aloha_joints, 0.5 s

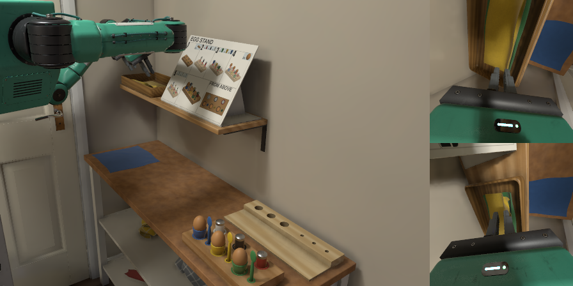R joints 90 10 -91 86 60 -90 4, 685 26 439, 48 -13 -87, -82 27 -50, 12. L joints 46 7 -10 92 18 -106 89, 740 200 436, 48 -14 -87, -83 25 -50, 11. Torso joints 867. Base. Camera -479 -1173 741, 76 54 -35, 59 -81 3
[0.807, 0.114, -0.175, 1.606, 0.313, -1.847, 1.545, 0.10, 1.577, 0.174, -1.592, 1.494, 1.055, -1.564, 0.069, 0.11, 0.867, 0.000, 0.000, 0.000]

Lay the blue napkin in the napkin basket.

[0.902, 0.069, -0.216, 1.356, 0.281, -1.781, 1.529, 0.00, 1.535, 0.176, -1.572, 1.318, 1.105, -1.488, -0.093, 0.00, 0.868, 0.000, 0.000, 0.000]
